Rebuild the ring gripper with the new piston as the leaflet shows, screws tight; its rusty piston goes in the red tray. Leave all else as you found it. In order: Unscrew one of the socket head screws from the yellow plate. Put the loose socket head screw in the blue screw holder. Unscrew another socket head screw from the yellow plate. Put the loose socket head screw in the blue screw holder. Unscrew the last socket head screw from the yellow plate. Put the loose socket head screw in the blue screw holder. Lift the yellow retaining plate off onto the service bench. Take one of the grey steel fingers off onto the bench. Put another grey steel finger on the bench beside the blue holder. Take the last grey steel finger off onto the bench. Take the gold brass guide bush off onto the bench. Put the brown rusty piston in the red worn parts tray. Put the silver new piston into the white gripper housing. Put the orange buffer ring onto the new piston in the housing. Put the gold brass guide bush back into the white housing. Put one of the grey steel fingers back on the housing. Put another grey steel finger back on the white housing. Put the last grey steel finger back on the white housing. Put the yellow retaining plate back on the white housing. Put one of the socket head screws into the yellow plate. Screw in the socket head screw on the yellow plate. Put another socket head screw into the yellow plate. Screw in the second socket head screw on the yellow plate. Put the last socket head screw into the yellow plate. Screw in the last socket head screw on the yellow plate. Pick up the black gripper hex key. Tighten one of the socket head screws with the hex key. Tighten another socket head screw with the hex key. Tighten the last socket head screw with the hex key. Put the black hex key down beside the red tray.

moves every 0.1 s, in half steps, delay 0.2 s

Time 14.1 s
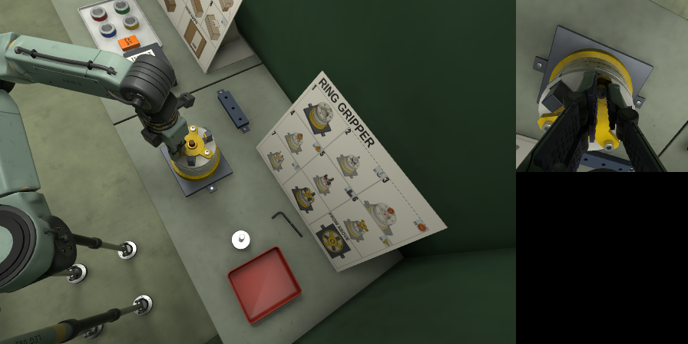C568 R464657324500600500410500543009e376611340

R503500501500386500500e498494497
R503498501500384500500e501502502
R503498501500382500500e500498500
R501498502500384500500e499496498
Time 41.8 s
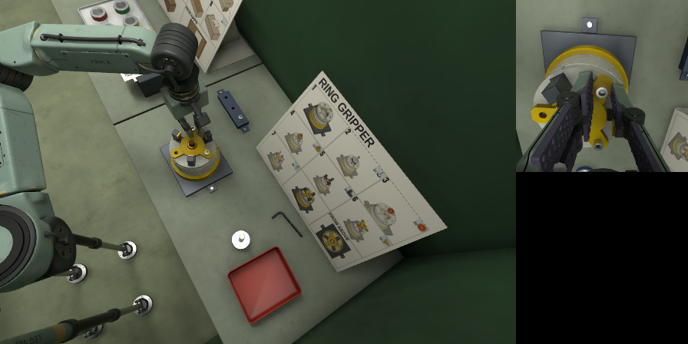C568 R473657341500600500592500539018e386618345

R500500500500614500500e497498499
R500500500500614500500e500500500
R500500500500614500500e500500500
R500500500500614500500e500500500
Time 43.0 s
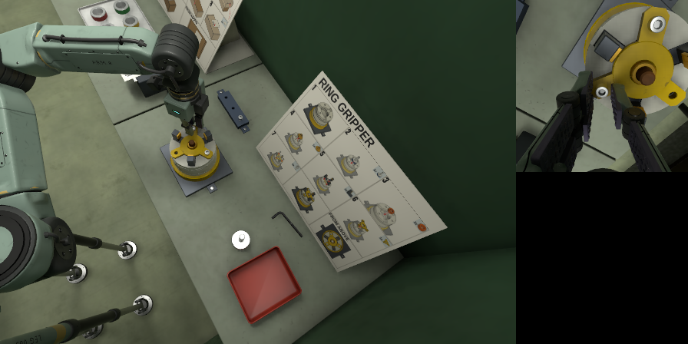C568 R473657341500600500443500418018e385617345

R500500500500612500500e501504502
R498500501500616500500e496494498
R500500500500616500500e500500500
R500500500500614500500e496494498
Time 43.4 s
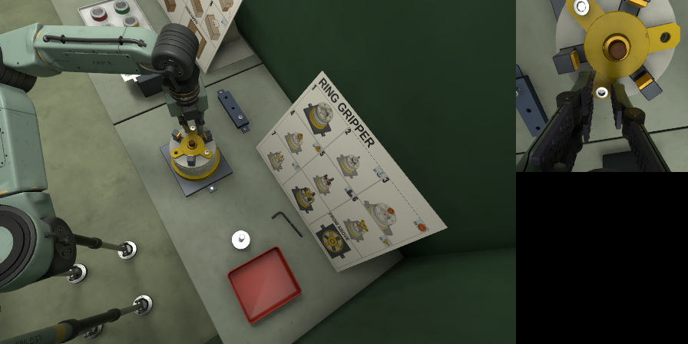C568 R473657341500600500401500489018e386617345

R502500499500586500500e499496498
R500500500500538500500
hold
R500500500500500500500
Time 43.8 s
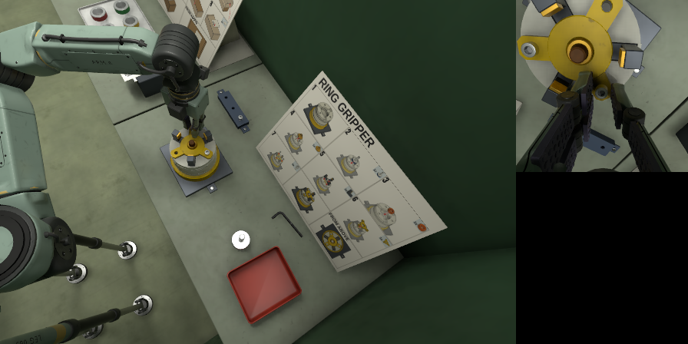C568 R473657341500600500412500547018e386617345

R500500500500500500482
hold
hold
hold
hold
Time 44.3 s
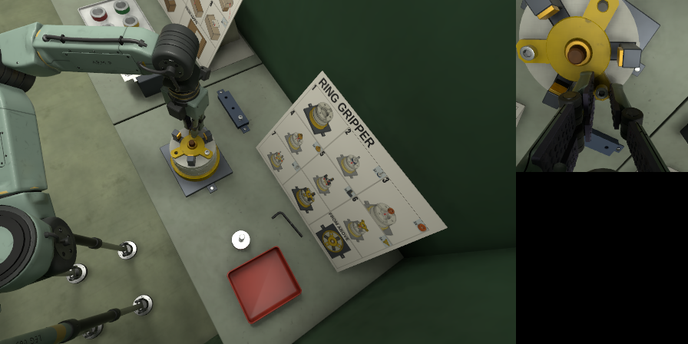C568 R473657341500600500412500547011e386617345

hold
hold
R500498500500470500500
R500498500500424500500e492468486
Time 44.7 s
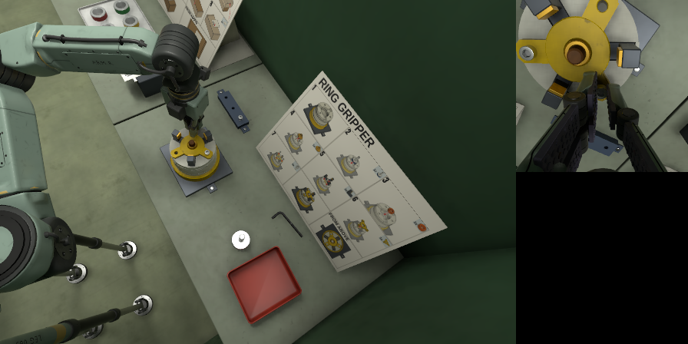C568 R473657341500600500412500547009e386617345

R500498500502396499500e488452479
R500498500502386499500
R501498502500386500500e498482492
R501498502500388500500e502498499
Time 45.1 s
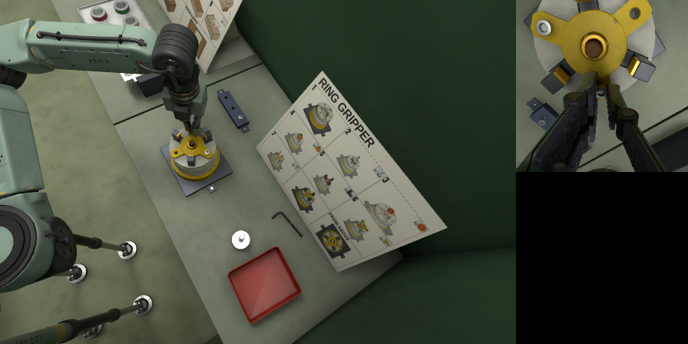C568 R473657341500600500400500491009e384609341

R501498502500386500500e502498499
R501498502500386500500e501502502
R501498502500382500500
R501498502500386500500e501502502
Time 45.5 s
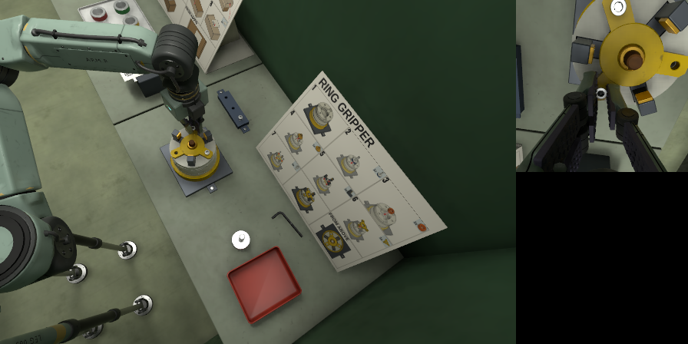C568 R473657341500600500441500419009e384609341

R499498503500386500500e501506502
R499498503500386500500e501504502
R499498503500386500500e501502502
R499498503500384500500e499496498
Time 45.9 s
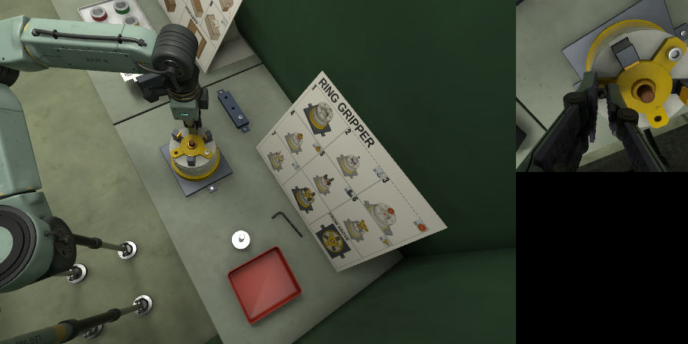C568 R473657341500600500522500403009e384609341

R498498501500386500500e500502500
R498498501500386500500e499498498
R498498501500384500500e501502502
R498498501498382501500e501502502
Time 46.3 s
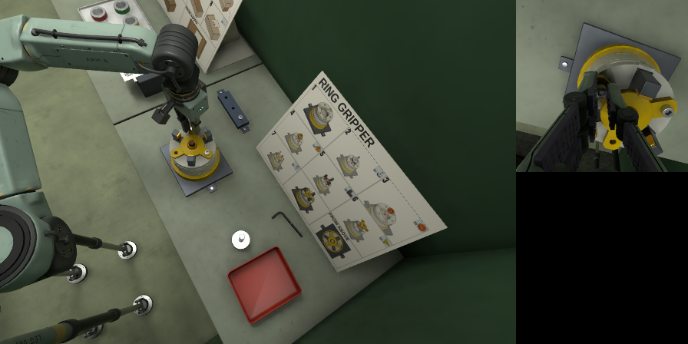C568 R474657341500600500588500453009e384609341

R498498501498386501500e499498498
R497498499500384500500e500502500
R497498499500386500500
R497498499500384500500e500498500
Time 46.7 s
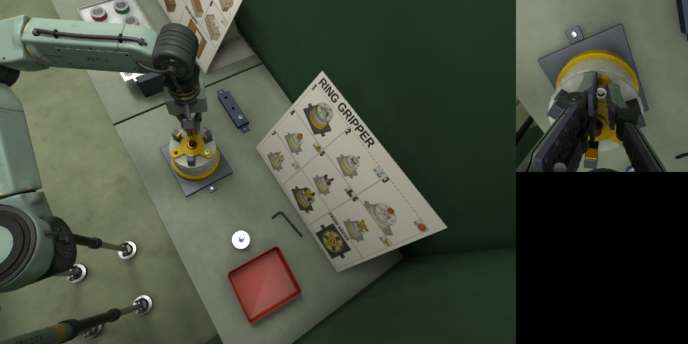C568 R474657341500600500593500536009e384609341

R497498499500414500500
R497498499498462501500e501506502
hold
hold
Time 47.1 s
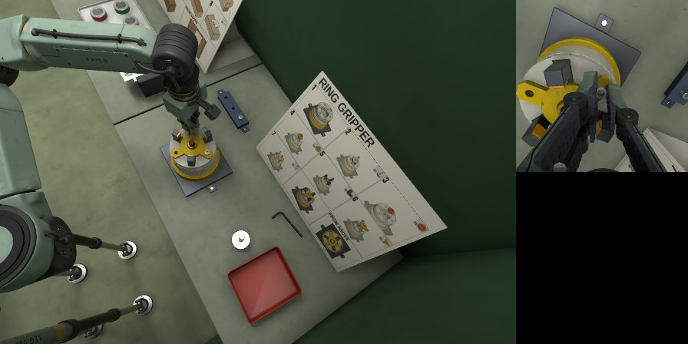C568 R473657341500600500548499588009e384609341

R499498498500502500510
hold
hold
hold
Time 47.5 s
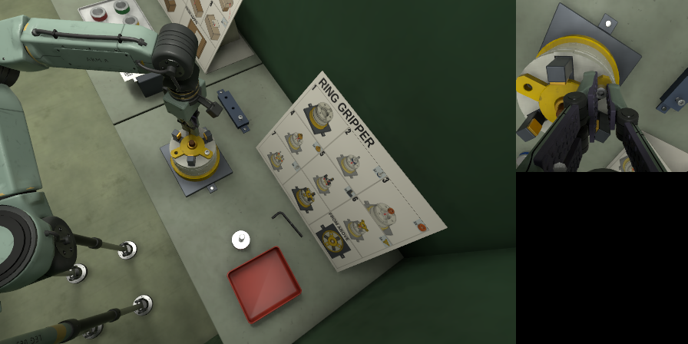C568 R473657341500600500547500588011e384609341

hold
R500502500500530500500
R500502500500576500500
R500500500500606500500e509544520
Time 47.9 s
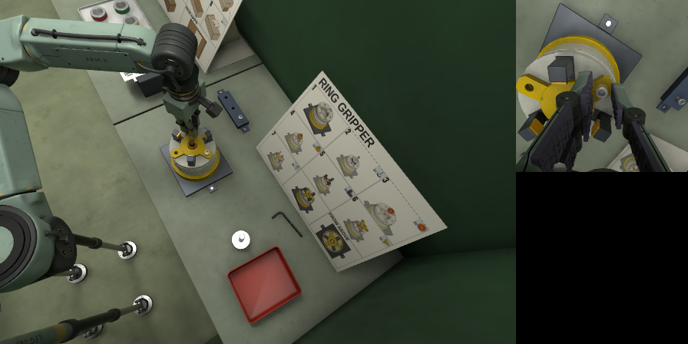C568 R473657341500600500549500587019e384610342

R500500500500614500500e509534516
R500500500501614502500e505508504
R500500500501616502500e504506502
R500500500500614500500e500500500
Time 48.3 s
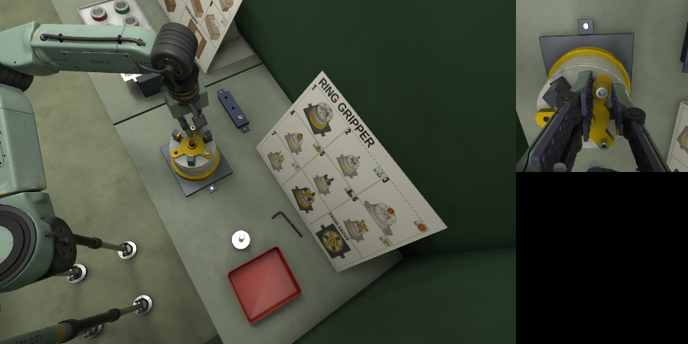C568 R473657341500600500596500529019e385617345

R500500500500616500500e499494498
R500500500500616500500e499494498
R500500500500616500500e500500500
R500500500500614500500e500500500
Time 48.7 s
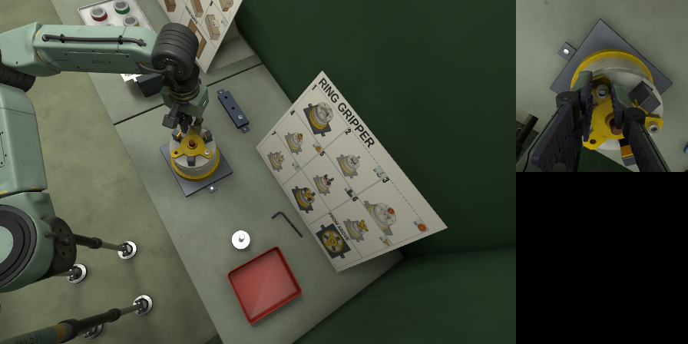C568 R473657341500600500584500446019e385617345

R500500500500616500500e500500500
R500500500500616500500e501504502
R500500500500612500500e501504502
R500500500500614500500e500500500
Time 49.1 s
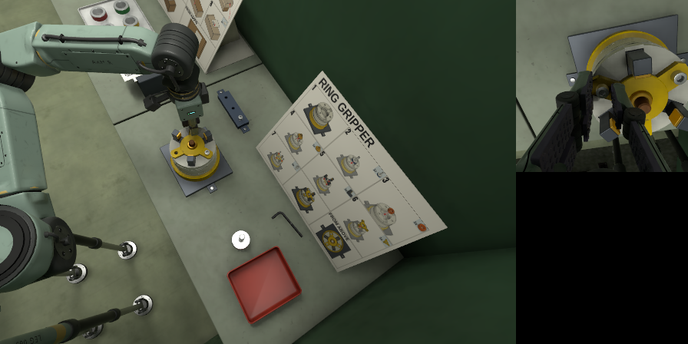C568 R473657341500600500514500401019e386617345

R500500500500614500500e498492497
R500500500500616500500e500500500
R500500500502616499500e497498499
R500500500500616500500e499506503
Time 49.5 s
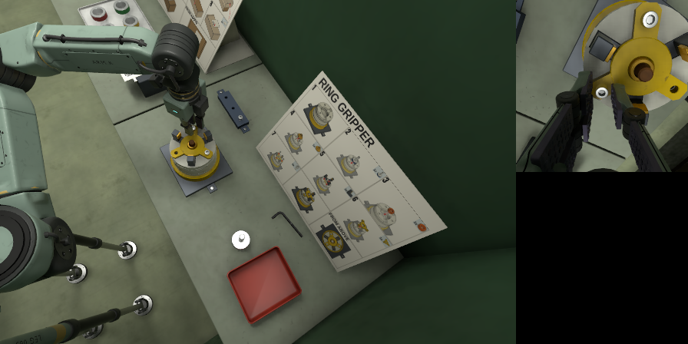C568 R473657341500600500435500424019e386617345

R500498500500612500500e500500500
R500500500500616500500e501506502
R500500500500614500500e499496498
R500500500500586500500e498492497
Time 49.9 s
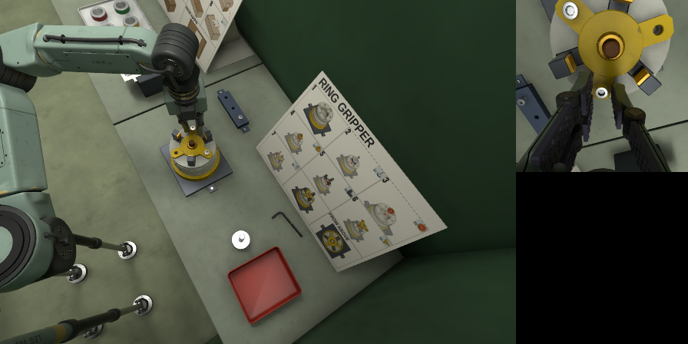C568 R473657341500600500400500499019e386618345

R500500500500538500500
hold
hold
R500500500500500500481
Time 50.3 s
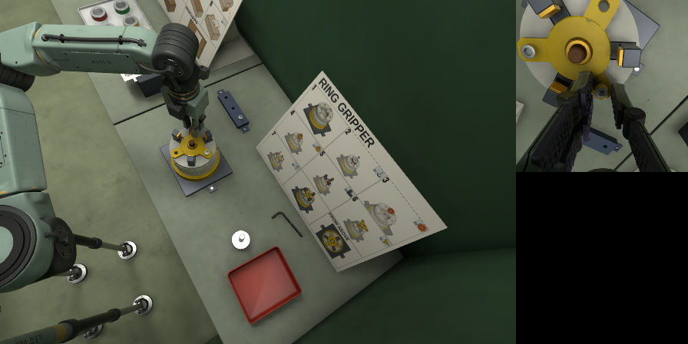C568 R473657341500600500412500547019e386617345

hold
hold
hold
hold
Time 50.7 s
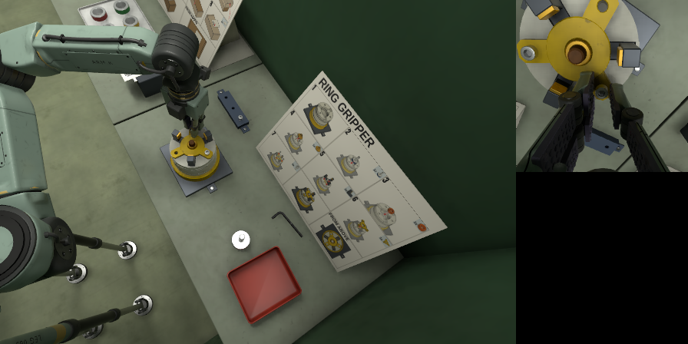C568 R473657341500600500412500547011e386617345

hold
hold
R502498499500470500500e497486495
R502498499500424500500e492466486
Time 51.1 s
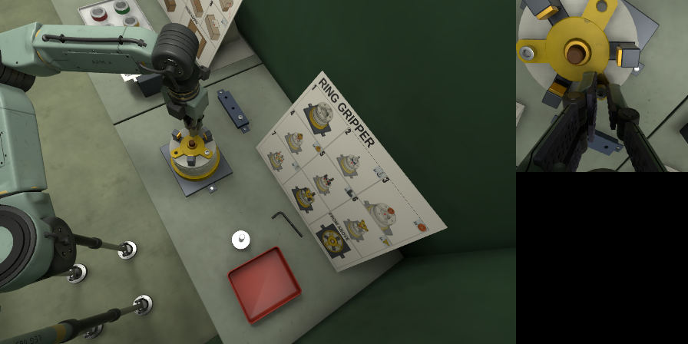C568 R473657341500600500412500547010e386617345

R502498499500394500500e491454480
R500498500500384500500
R501498502502384499500e495482491
R501498502502386499500e499498498
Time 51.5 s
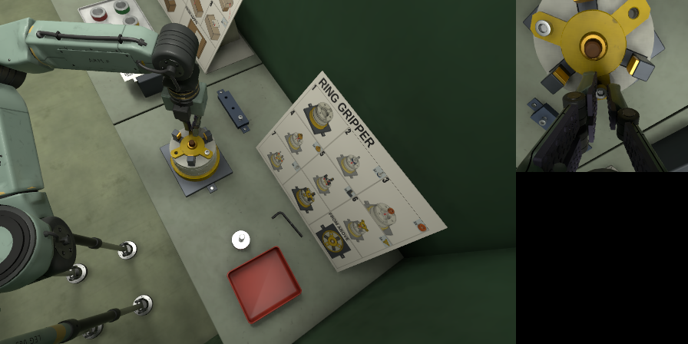C568 R473657341500600500400500491010e384609341

R501498502500384500500e499496498
R501498502500386500500e501502502
R501498502500384500500
R501498502500384500500e500502500
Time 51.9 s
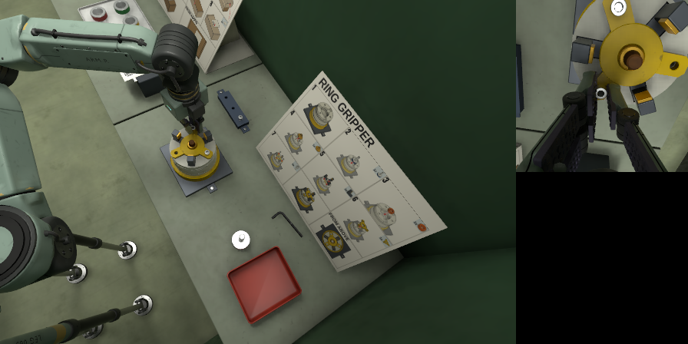C568 R473657341500600500441500419010e384609341

R499498503500386500500e501504502
R499498503500386500500e500502500
R499498503501384502500e501502502
R499498503501384502500e499496498
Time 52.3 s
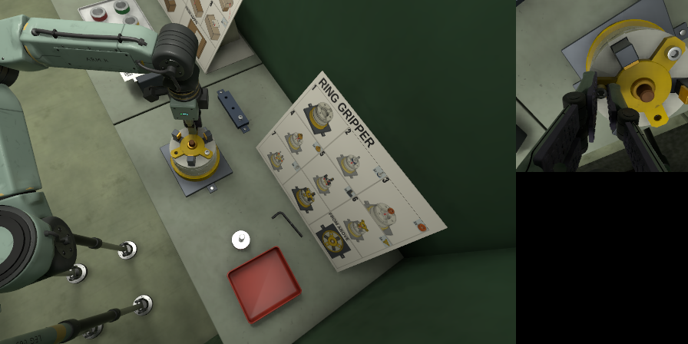C568 R473657341500600499522499403010e384609341

R498498501500386500500e498502501
R498498501500384500500e499496498
R498498501500384500500e500500500
R498498501500384500500e500502500
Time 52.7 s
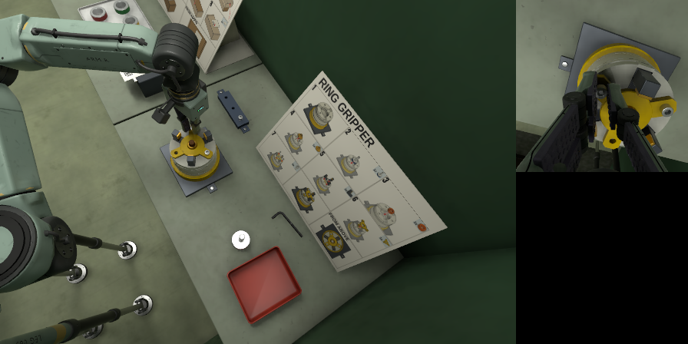C568 R474657341500600500588499453010e384609341

R498498501498384501500e502498499
R497498499498384501500e501502502
R497498499500384500500e499496498
R497498499500386500500e500502500
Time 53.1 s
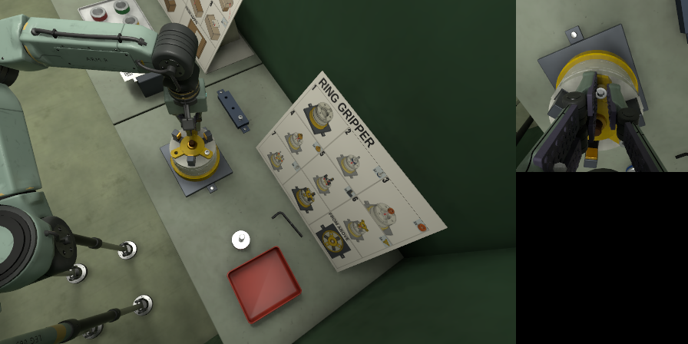C568 R474657341500600500593500537010e384609341

R497498499498414501500
R499498498498462501500
hold
hold
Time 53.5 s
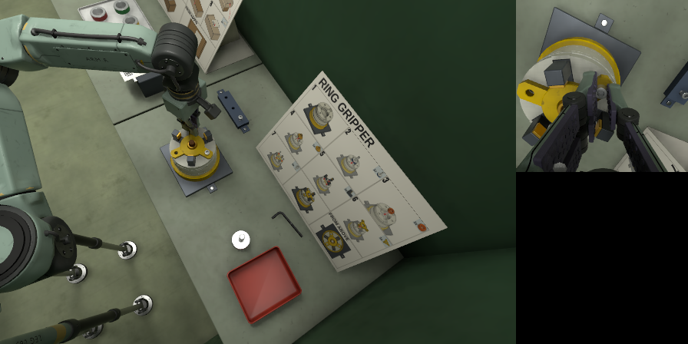C568 R473657341500600500547500588010e384608341

R499498498500502500510
R499498498500502500509
hold
hold
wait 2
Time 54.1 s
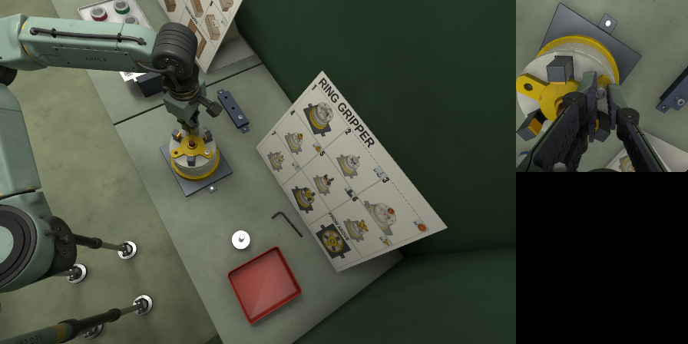C568 R473657341500600500546500589010e384608341

hold
hold
R500502500500512500500
R500500500500552500500
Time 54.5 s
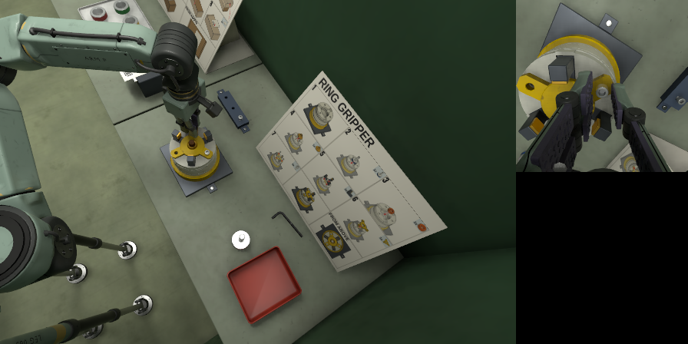C568 R473656341500600500547500588019e384608341

R500500500500592500500
R500502500501610502500
R500502500501616502500e508530514
R500500500500616500500e502508503
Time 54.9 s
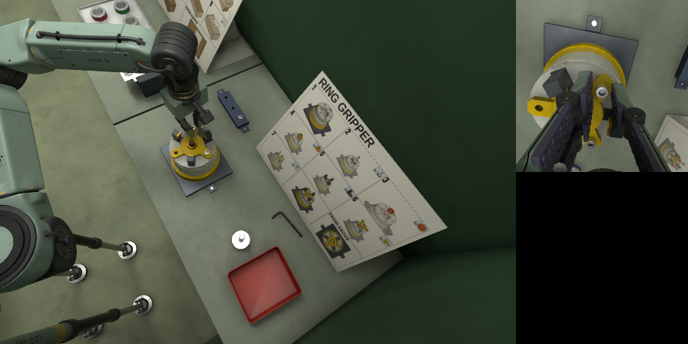C568 R473657341500600500588500548019e385616345

R500498500500616500500e498492497
R500500500500614500500e500500500
R500500500500616500500e499496498
R500500500500616500500e501504502
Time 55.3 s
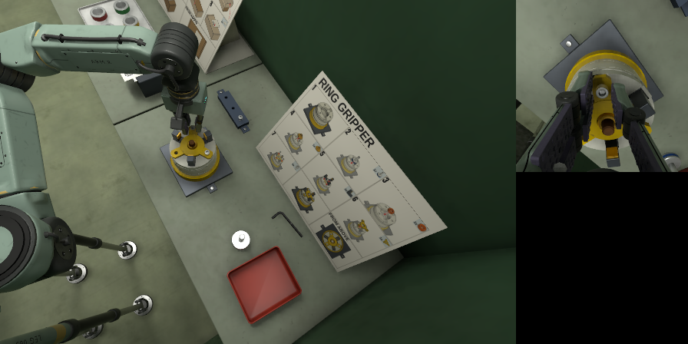C568 R473657341500600500594500466019e385617345

R500500500500614500500e500498500
R500500500500614500500e501502502
R500500500502614499500e498494497
R500500500502616499500e503504501
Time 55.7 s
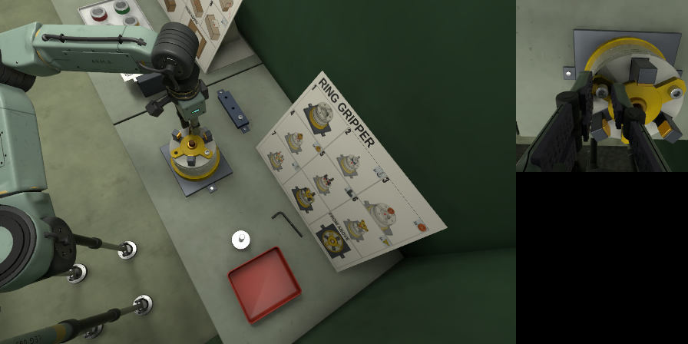C568 R473657341500600500536500407019e386617345

R500500500500616500500e499496498
R500500500500616500500e504504502
R500500500500616500500e500498500
R500500500500616500500e500500500
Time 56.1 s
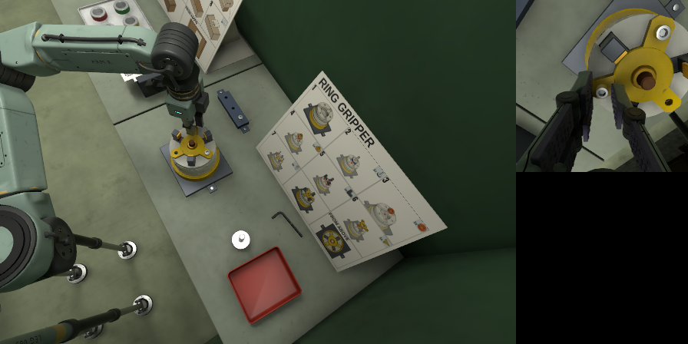C568 R473657341500600500453500412019e386617345

R500500500500614500500e498492497
R500500500502616499500e500502500
R500500500502614499500e500500500
R500500500500616500500e501504502
